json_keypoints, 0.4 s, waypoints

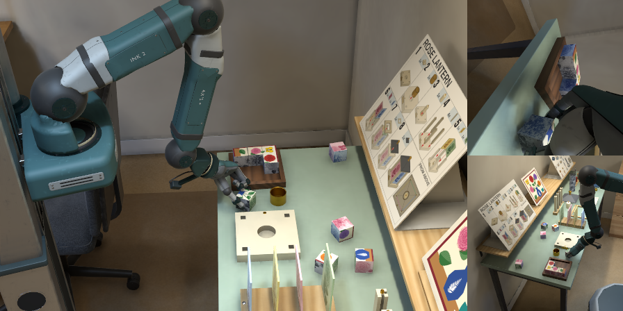R 455 19 25, 44 -48 -75, 63 77 -12, 23, tips 16 19 125, 15 70 126, 7 44 69. Base. Camera 107 -1202 1129, 20 77 -60, 96 -29 -4
{"arm": {"points": [402.1, 76.7, 115.8, 441.8, 2.3, 27.8, 468.8, 35.2, 22.6], "thumb": [15.9, 18.9, 124.6], "index": [15.1, 70.1, 125.7], "middle": [6.5, 43.6, 68.7]}, "base": [0.0, 0.0, 0.000]}

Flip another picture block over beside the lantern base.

{"arm": {"points": [403.0, 76.3, 115.8, 440.8, -0.4, 28.1, 471.5, 37.0, 22.2], "thumb": [15.9, 14.1, 124.6], "index": [14.9, 74.6, 125.7], "middle": [6.5, 43.6, 68.6]}, "base": [0.2, 0.2, 0.000]}
